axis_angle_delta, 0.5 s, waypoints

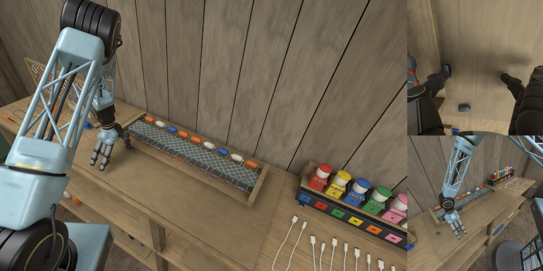R 701 68 45, 7 -4 -100, -87 49 -8, 119, tips 0 -73 176, 30 123 158, 0 70 178, -30 125 156. Base. Camera -111 -324 878, 76 -4 -65, 1 -100 7

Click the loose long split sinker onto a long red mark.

position: -0.7 0.4 -0.2; rotation: 0.40 0.91 0.08 0.3; gripper: 11.9; thumb: 0.0 0.1 0.0; index: 0.0 0.2 -0.2; middle: 0.0 0.0 0.0; ring: 0.0 0.1 0.1
base: 0.0 0.0 0.0
